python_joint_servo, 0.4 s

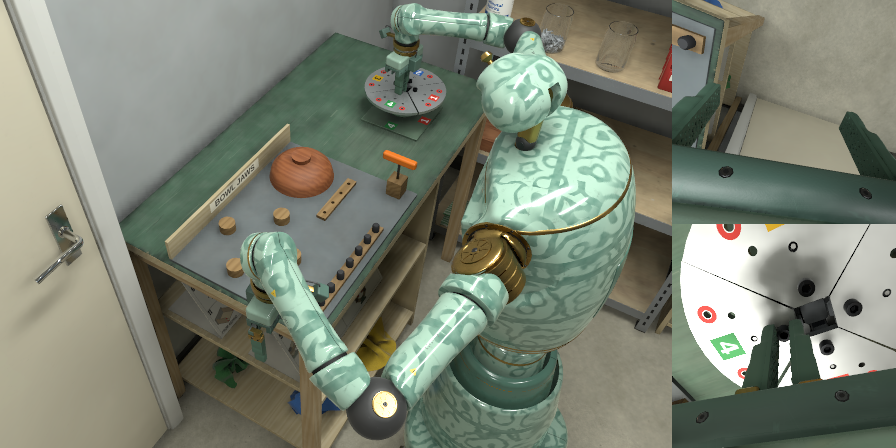R joints 101 74 -86 95 128 -114 -106, 485 -458 115, 0 0 -100, -27 -96 0, 12. L joints 64 75 -33 113 151 -149 94, 422 420 169, -1 0 -100, -1 100 0, 110. Torso joints 246. Base. Camera 74 994 1178, 26 -63 -74, -92 -40 2
right.servo_j([1.771, 1.299, -1.503, 1.664, 2.234, -1.994, -1.846])
right.gripper.move(0.012)
left.servo_j([1.126, 1.313, -0.569, 1.968, 2.630, -2.599, 1.647])
left.gripper.move(0.110)
torso.move(0.246)
base.move(0.000, 0.000, 0.000)

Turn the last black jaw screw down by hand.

right.servo_j([1.865, 1.297, -1.622, 1.666, 2.229, -1.951, -0.986])
right.gripper.move(0.000)
left.servo_j([1.124, 1.311, -0.570, 1.967, 2.628, -2.599, 1.647])
